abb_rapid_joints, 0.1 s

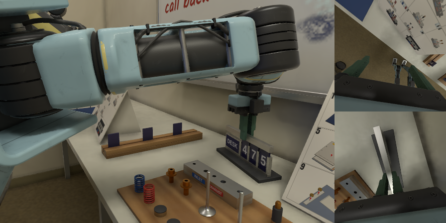R joints 135 49 -110 74 -80 82 -28, 607 -391 90, -1 0 -100, 78 -63 0, 12. L joints -4 130 52 98 122 -92 38, 491 323 293, 0 0 -100, 0 -100 0, 110. Torso joints 316. Base. Camera -89 -581 322, 80 55 -23, 56 -83 0
T_ROB_R: MoveAbsJ [134.6,48.8,-109.7,74.1,-79.6,82.1,-27.8], vmax, fine, tool0;
T_ROB_R: g_MoveTo 12.3;
T_ROB_L: MoveAbsJ [-3.6,130.2,51.7,98.4,122.0,-92.0,37.9], vmax, fine, tool0;
T_ROB_L: g_MoveTo 110.0;
Set_torso [315.8];
Set_base [0.0,0.0,0.0];

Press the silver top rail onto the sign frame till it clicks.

T_ROB_R: MoveAbsJ [134.1,48.8,-109.7,74.2,-79.8,81.6,-27.7], vmax, fine, tool0;
T_ROB_R: g_MoveTo 0.0;
